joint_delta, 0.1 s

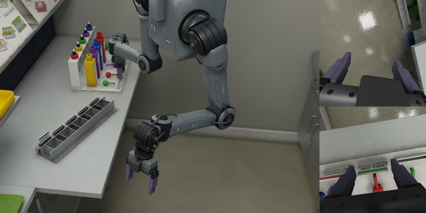R joints -2 -9 75 100 52 -90 -96, 62 -560 45, 0 -1 -100, 51 86 0, 77. L joints -18 3 9 124 20 -98 -2, 343 352 165, 16 7 -99, 42 -91 0, 94. Torso joints 580. Base. Camera 693 1194 1183, -36 -72 -60, -90 44 1

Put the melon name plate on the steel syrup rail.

R500500500500500500501460 B500500500
